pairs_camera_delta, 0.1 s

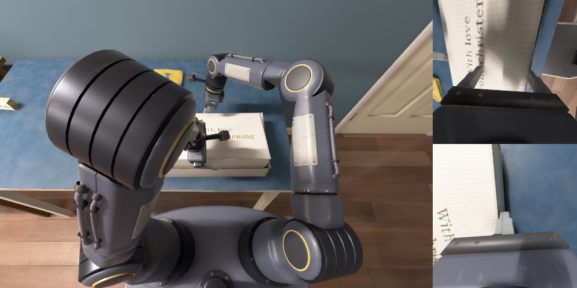R -42 -130 842, -26 59 77, -3 -80 60, 0. L -44 24 703, 14 24 96, 1 97 -25, 101. Base. Head 0 60. Camera 737, 0 -49 -87

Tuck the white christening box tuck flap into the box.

R: position x=+0 y=+1 z=+0 rotation rx=-0.2 ry=-0.1 rz=+0.0 grip=+1 | L: position x=+0 y=+4 z=-4 rotation rx=-0.1 ry=+0.0 rz=+0.0 grip=-1 | base forward=+0 left=+0 turn_left=+0.0
